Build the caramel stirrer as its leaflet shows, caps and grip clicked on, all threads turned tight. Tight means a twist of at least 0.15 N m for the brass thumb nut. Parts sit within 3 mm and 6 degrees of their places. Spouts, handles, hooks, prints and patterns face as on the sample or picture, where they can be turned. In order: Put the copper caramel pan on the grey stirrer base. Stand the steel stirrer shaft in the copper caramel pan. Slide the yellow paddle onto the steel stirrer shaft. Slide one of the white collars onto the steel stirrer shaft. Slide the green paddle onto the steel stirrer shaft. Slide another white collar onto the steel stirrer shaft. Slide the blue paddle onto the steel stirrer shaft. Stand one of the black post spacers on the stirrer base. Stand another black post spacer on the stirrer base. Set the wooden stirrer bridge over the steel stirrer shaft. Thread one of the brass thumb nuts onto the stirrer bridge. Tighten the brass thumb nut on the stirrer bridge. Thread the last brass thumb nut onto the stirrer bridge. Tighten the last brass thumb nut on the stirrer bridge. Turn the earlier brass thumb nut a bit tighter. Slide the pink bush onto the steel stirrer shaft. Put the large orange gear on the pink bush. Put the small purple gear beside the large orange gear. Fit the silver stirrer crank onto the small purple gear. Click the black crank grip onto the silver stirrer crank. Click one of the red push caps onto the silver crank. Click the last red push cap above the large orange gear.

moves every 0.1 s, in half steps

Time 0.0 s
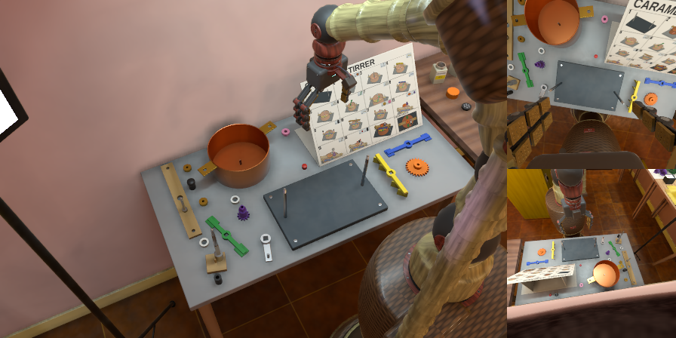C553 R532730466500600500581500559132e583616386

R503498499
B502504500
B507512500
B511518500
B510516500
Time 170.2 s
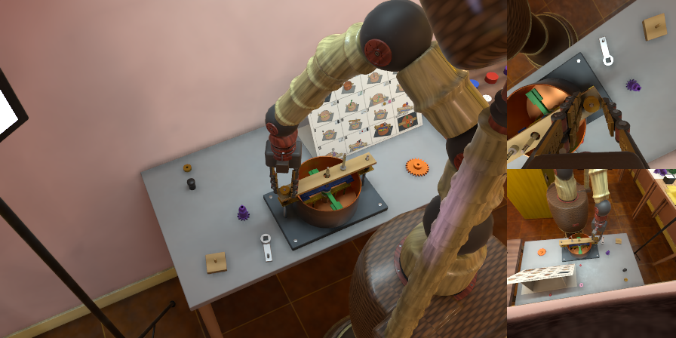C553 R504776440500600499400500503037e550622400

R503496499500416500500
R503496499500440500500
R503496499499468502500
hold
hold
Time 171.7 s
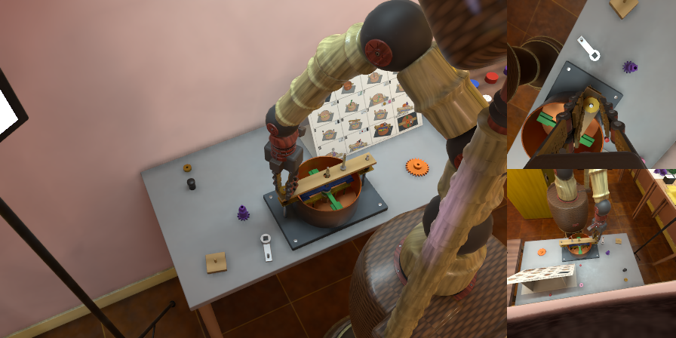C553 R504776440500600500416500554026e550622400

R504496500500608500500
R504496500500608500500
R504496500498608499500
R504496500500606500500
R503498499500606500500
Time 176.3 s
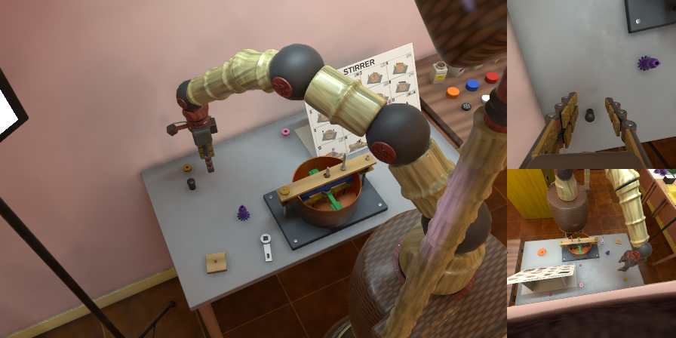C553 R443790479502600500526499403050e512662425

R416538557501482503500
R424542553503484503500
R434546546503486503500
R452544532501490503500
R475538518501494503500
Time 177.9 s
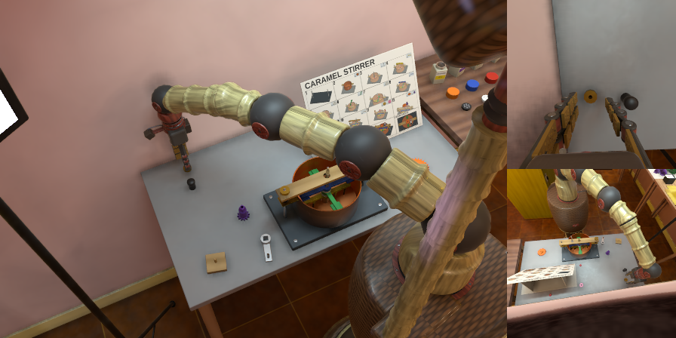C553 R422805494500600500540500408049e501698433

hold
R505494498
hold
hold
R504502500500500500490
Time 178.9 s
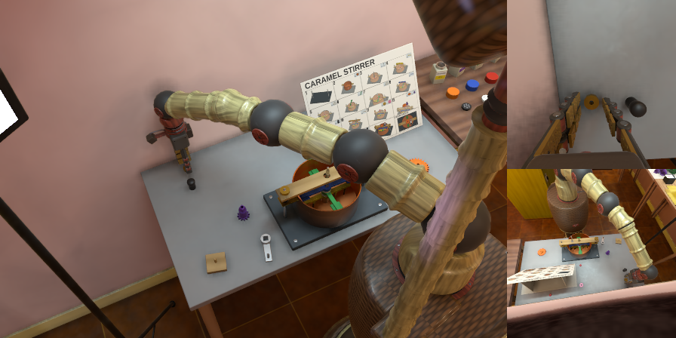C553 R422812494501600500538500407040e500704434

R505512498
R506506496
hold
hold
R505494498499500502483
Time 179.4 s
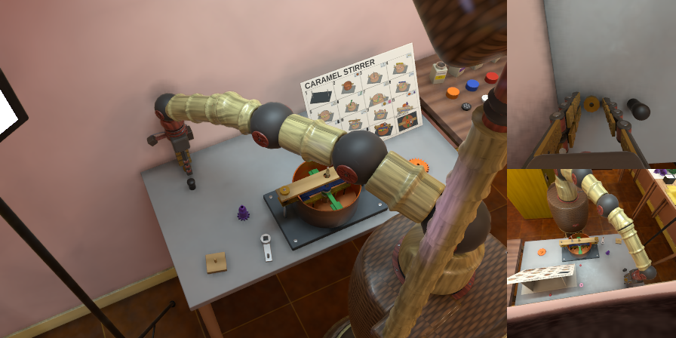C553 R422814494501600500538500407039e500706434

hold
R505496498
hold
hold
hold
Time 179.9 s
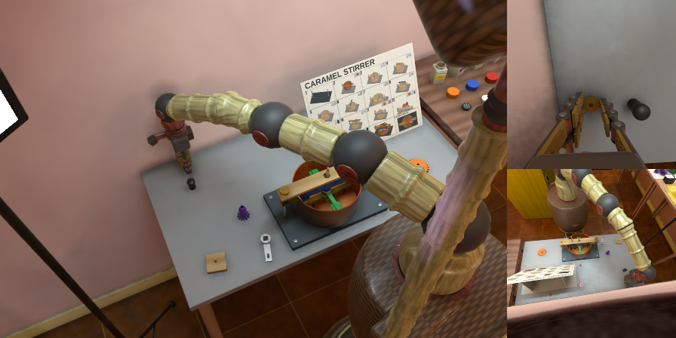C553 R422814494500600500538500407027e500706434

R505494498
hold
R505494498502500501493
R505494498502500501504
hold
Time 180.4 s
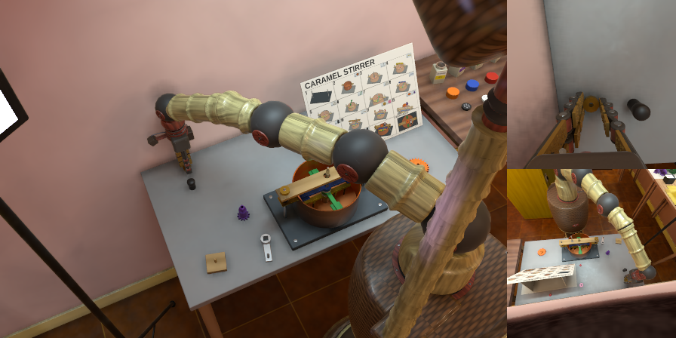C553 R422814494500600500538500407026e500705434

hold
hold
hold
hold
R510484497500498500500
R517470494500490500500
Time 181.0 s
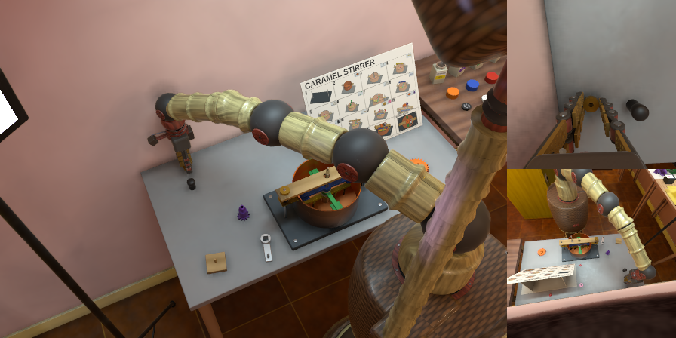C553 R423813494500600500539500408026e501704434

R539452490500472500500
R565444483500454500500
R584442480498438499500
R593448478498430499500
R597454479499426497500
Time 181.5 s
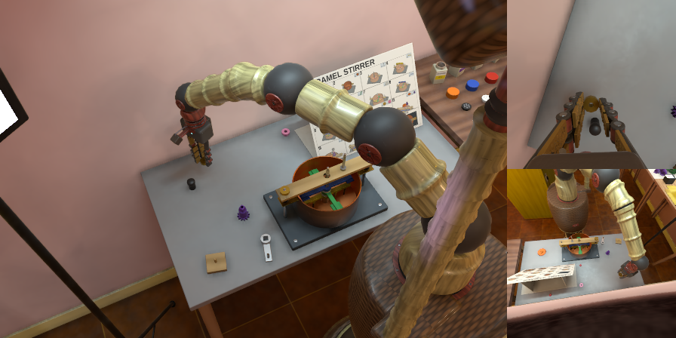C553 R439801490499600501575501434026e510676432

R600454478499422497500
R600452478499422497500
R600452478499422497500
R600452478499422497500
R600452478499422497500
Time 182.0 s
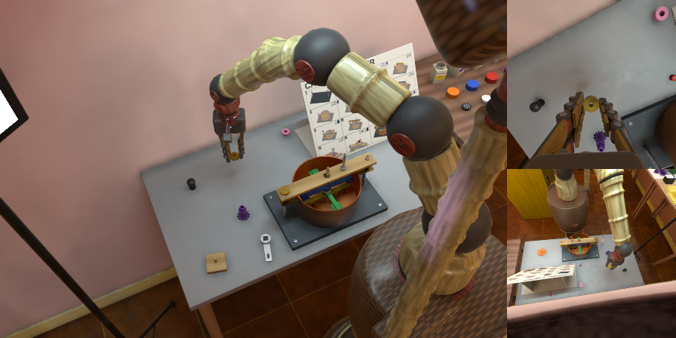C553 R466789484499600501600501501026e525653427

R600452478499422497500
R600452478499422497500
R600452478499422497500
R600452478499422497500
R600450478499422497500
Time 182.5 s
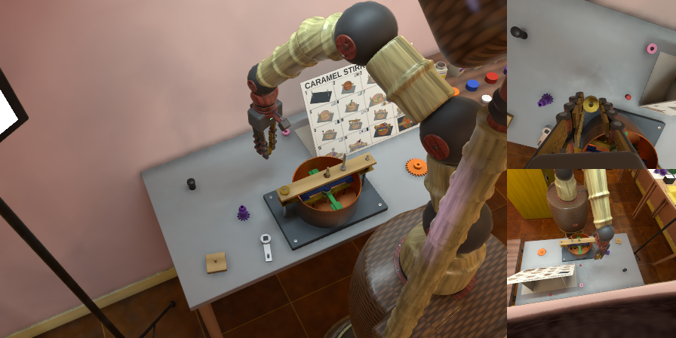C553 R492777478499600501574500567026e543635419

R600452478499422497500
R599452480499422497500
R599452480499422497500
R599452480499422497500
R599452480498422499500
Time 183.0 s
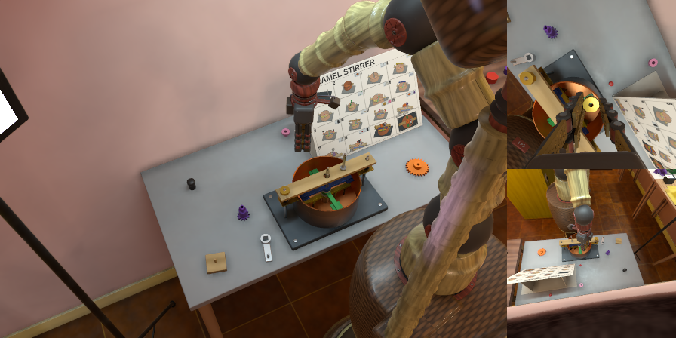C553 R519765472499600501510499600026e560622409

R599452480499422497500
R601454481499422497500
R599460480499420497500
R599472480499422497500
R594496480499426497500
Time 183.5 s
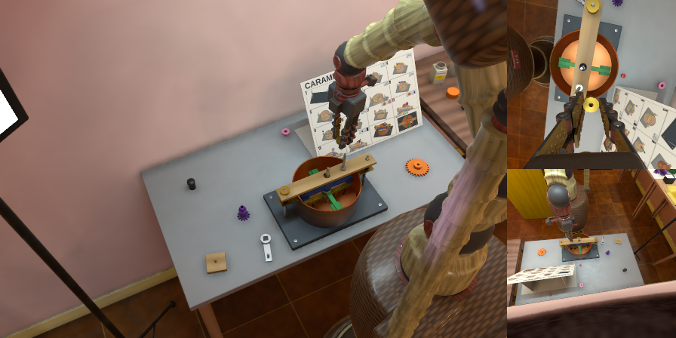C553 R548755466499600500435499576026e576613396

R590520481499430497500
R580544483501436498500
R567558489501446498500
R545554490501464498500
R526536495501482498500
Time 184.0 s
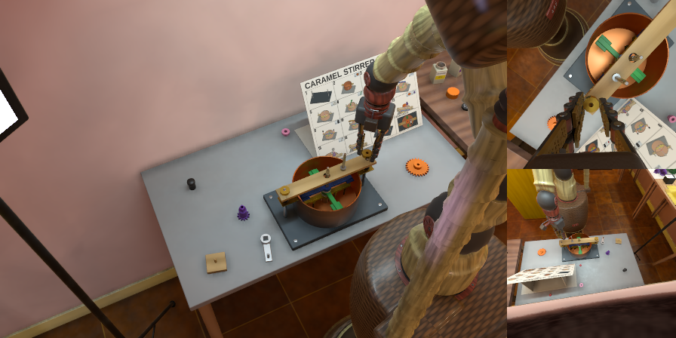C553 R565767462500600500408500538026e580616399

R512516498501492498500
hold
R501498498
hold
hold
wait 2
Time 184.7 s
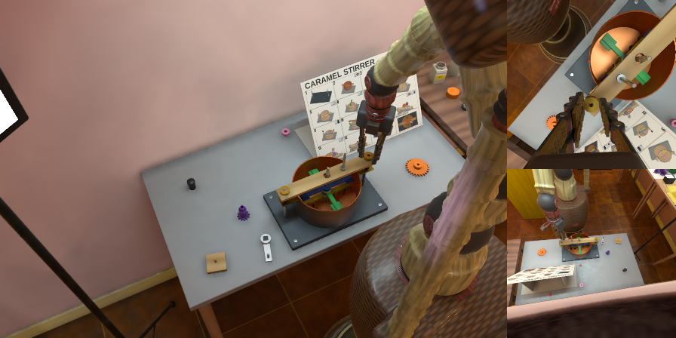C553 R566769462500600500407500537026e580617400

hold
hold
R498498499
hold
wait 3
R502496501
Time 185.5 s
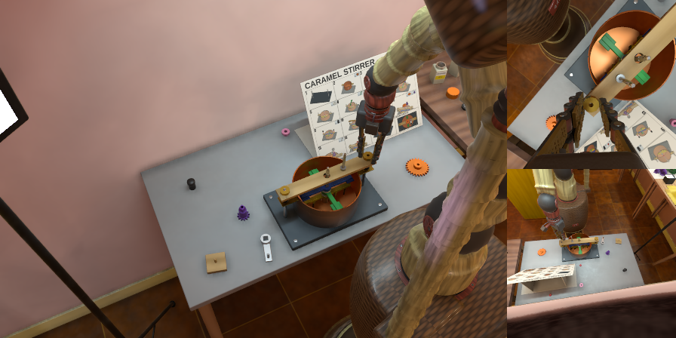C553 R565769462500600500407500537026e580617401

R501498503
R502500505
R503500508
R504498510
R504498510
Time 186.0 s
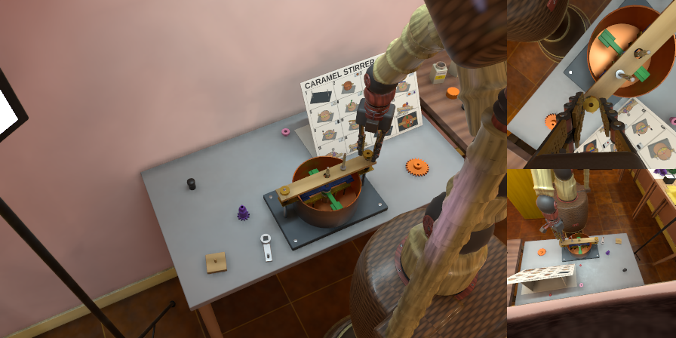C553 R566770465500600500407500537026e580617402

R505500509
R504502506
R504502506
R502502505
R501504503
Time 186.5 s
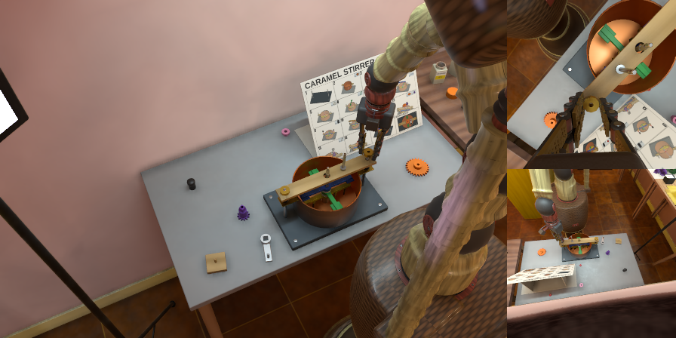C553 R567771467500600500407500537026e580618405

R501508498
R502508496
R501508498
R501508498
R501510498
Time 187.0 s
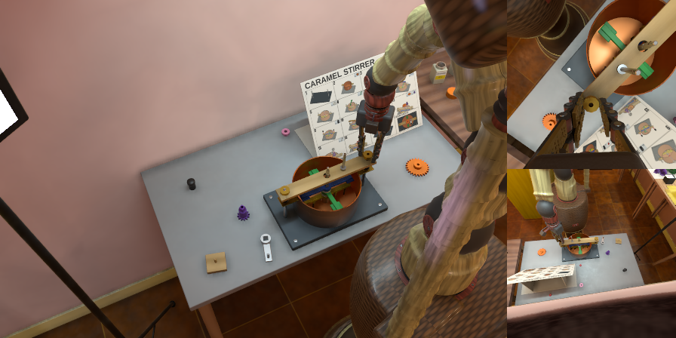C553 R567774467500600500407500537026e579620407

R501508498
R501506498
R501496498
hold
hold
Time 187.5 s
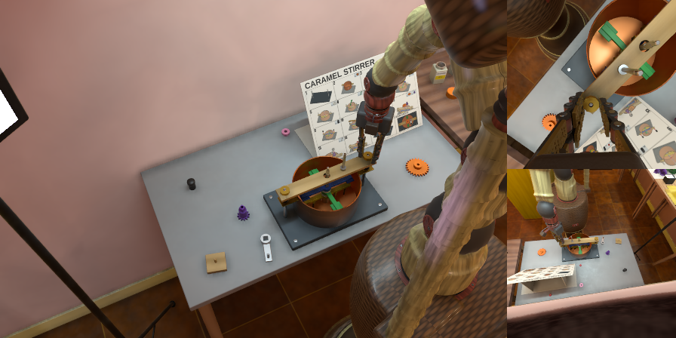C553 R567775467500600500407500537026e579620408

hold
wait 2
R501496498500520500500
R501496498500546500500
R501496498500572500500
R499496497500594500500
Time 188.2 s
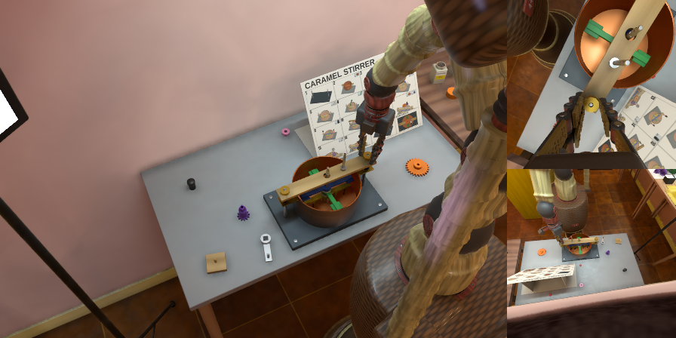C553 R567775467500600500418500557026e579620408

R499498497500604500500
R499498497500604500500
R499498497500604500500
R499498497500604500500
R499498497500606500500
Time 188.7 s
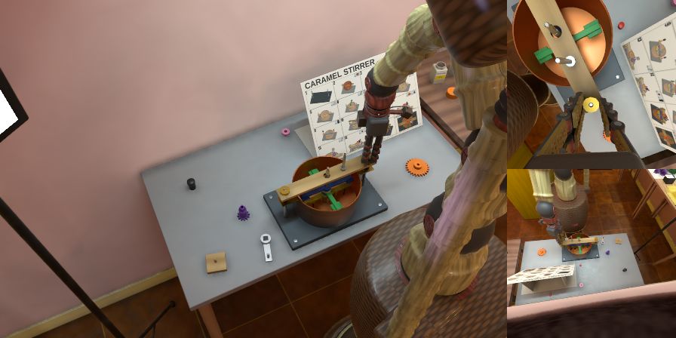C553 R567775467500600500509500600026e579620408

R499498497500606500500
R497498497500604500500
R497498497500604500500
R497498497500606500500
R497498497500606500500
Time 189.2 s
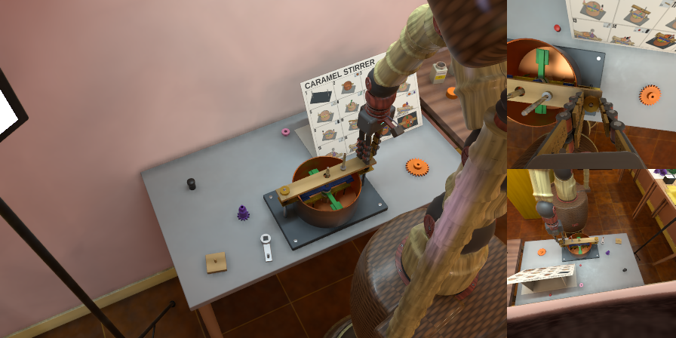C553 R567775467500600500588500547026e579620408

R497498497500604500500
R496498498500604500500
R496498498500606500500
R496498498500606500500
R496498498500604500500
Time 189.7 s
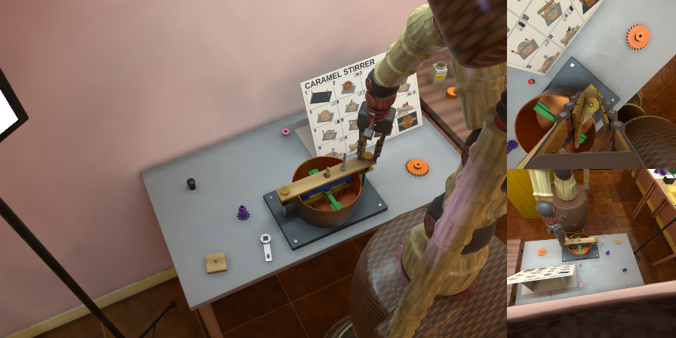C553 R567775467500600500592500461026e579620408

R496498498501604498500
R496498498500606500500
R496498498500606500500
R497498501500604500500
R497498501500604500500
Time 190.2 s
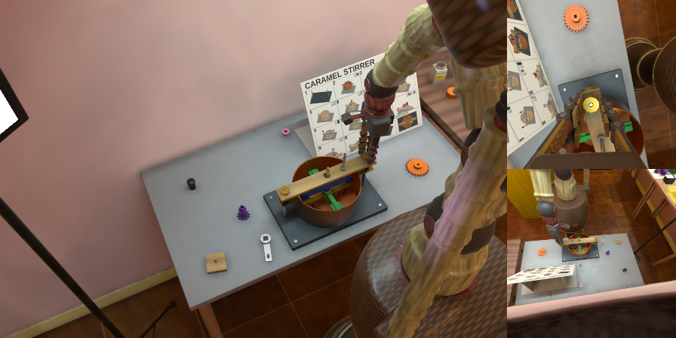C553 R567775467501600500509500400026e579620408

R497498501500604500500
R498498499500604500500
R498498499500606500500
R498498499500602500510
R498498499502582501500
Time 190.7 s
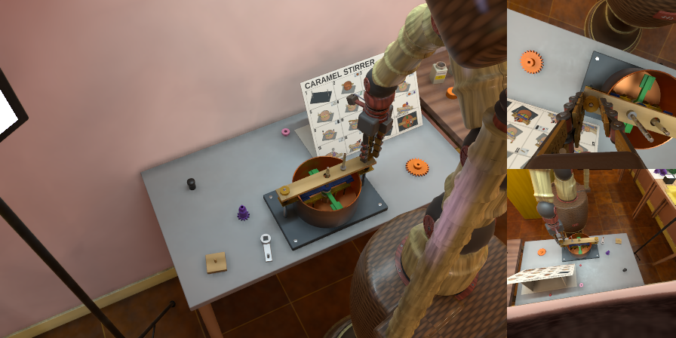C553 R567775467501600499429500430026e579620409

R498498499502558501500
R500498500500530500500
R500498500500510500500
hold
hold
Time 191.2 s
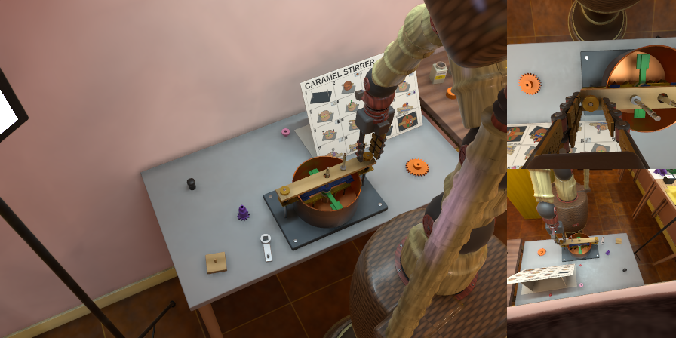C553 R566775467500600500408500460037e579620409

hold
hold
hold
hold
R501496498500478500500
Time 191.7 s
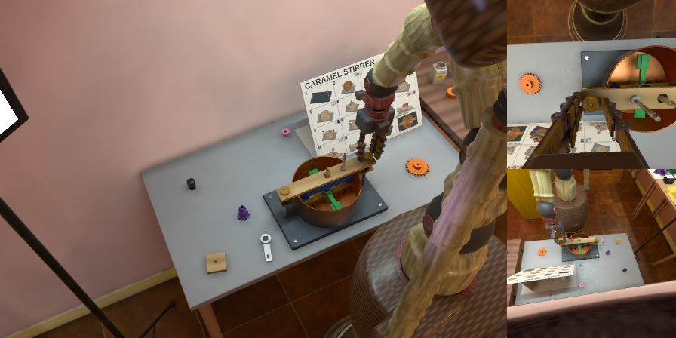C553 R567775467500600500409500458036e579620409

R501496498500454500500
R501496498500426500500
R501498498500406500500
R501498498500396500500
R501498498499394502500
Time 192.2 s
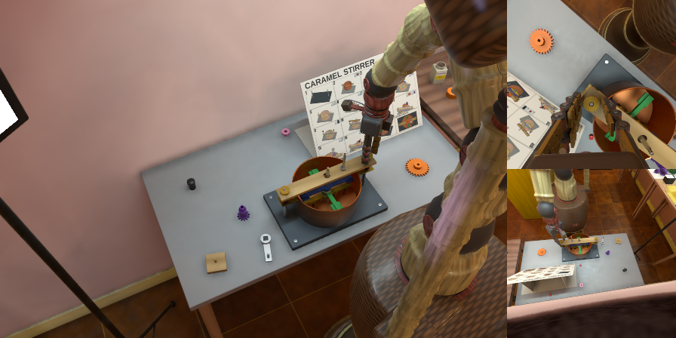C553 R567775467501600500466500406036e579620409

R501496498499394502500
R501496498500394500500
R501498498500394500500
R502498496500394500500
R501498498499394502500e501504498
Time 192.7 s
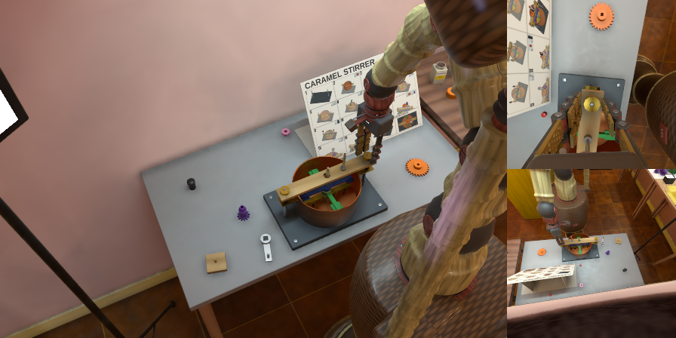C553 R567775467500600500561500420036e579620409

R501496498499392502500
R502496496500394500500
R501496498502394501500
R501498498500394500500
R501498498500394500500
